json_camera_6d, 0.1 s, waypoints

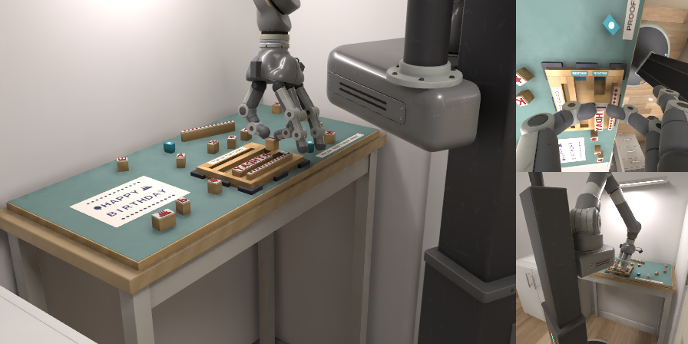R 29 -69 1311, -2 99 17, 77 12 -62, 14, tips 0 -21 158, 30 95 176, 0 17 160, -30 97 176. Base. Camera 1387, -1 -92 -39
{"arm": {"position": [0.029, -0.069, 1.311], "rotation": [0.632, -0.119, 0.766, 0.775, 0.120, -0.621], "gripper": 0.014, "thumb": [0.000, -0.021, 0.158], "index": [0.030, 0.095, 0.176], "middle": [0.000, 0.017, 0.160], "ring": [-0.030, 0.097, 0.176]}, "base": [0.000, 0.000, 0.000]}

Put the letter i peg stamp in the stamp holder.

{"arm": {"position": [0.028, -0.055, 1.317], "rotation": [0.628, -0.125, 0.768, 0.778, 0.062, -0.626], "gripper": 0.001, "thumb": [0.000, -0.017, 0.155], "index": [0.030, 0.095, 0.176], "middle": [0.000, 0.009, 0.157], "ring": [-0.030, 0.096, 0.176]}, "base": [0.000, 0.000, 0.000]}
